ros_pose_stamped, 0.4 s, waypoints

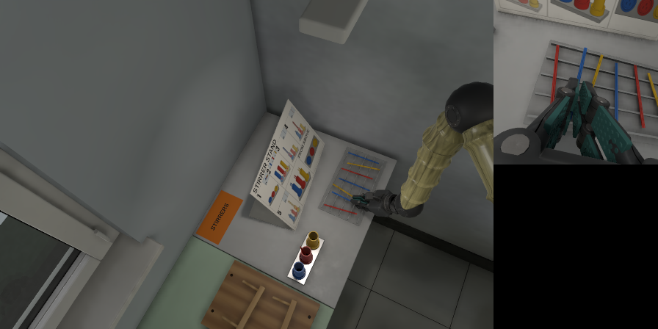R 589 -548 59, 65 -4 -76, -5 -100 0, 5. Base. Camera 528 32 1467, 33 -34 -88, -86 -49 -13
pose: {position: {x: 0.5890, y: -0.5476, z: 0.0588}, orientation: {x: 0.938, y: -0.024, z: 0.346, w: 0.011}}
gripper: {position: 0.0048}
base: {forward: 0.0000, left: 0.0000, turn_left: 0.000}

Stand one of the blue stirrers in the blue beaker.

pose: {position: {x: 0.5900, y: -0.5475, z: 0.0655}, orientation: {x: 0.938, y: -0.024, z: 0.346, w: 0.011}}
gripper: {position: 0.0000}
base: {forward: 0.0002, left: 0.0000, turn_left: 0.000}
